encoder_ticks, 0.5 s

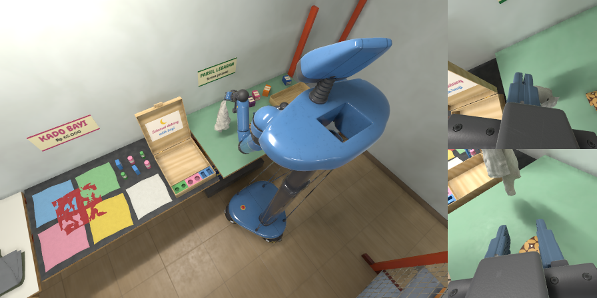R joints 14 -11 114 58 -80 -70, 460 -118 1066, 47 75 -47, 84 -54 0, 40. L joints -21 19 129 -15 -104 -24, 568 91 1260, 71 0 -70, -41 -82 -41, 2. Torso joints 835. Base. Camera -315 749 2323, 43 -33 -84, -54 -84 5
2208,1918,3349,2711,1132,1255,40,1813,2262,3517,1877,864,1773,2,835,0,0,2048

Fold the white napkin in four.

2200,2044,3209,2760,1060,1190,40,1813,2262,3517,1878,864,1772,0,835,0,0,2048
